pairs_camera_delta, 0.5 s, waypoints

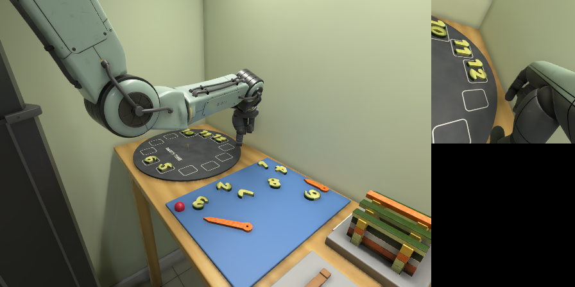R 87 -11 830, 1 88 47, 16 -46 87, 33, tips 21 20 132, 21 92 134, 8 52 90, -14 48 80. Base. Camera 1270, 0 -90 -44

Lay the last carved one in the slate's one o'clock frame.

position x=+71 y=+58 z=-83 rotation rx=-0.4 ry=-21.1 rz=-10.3 grip=-1 thumb thumb_x=+0 thumb_y=+0 thumb_z=+0 index index_x=+0 index_y=+0 index_z=+0 middle middle_x=+0 middle_y=+0 middle_z=-1 ring ring_x=+0 ring_y=+0 ring_z=+0
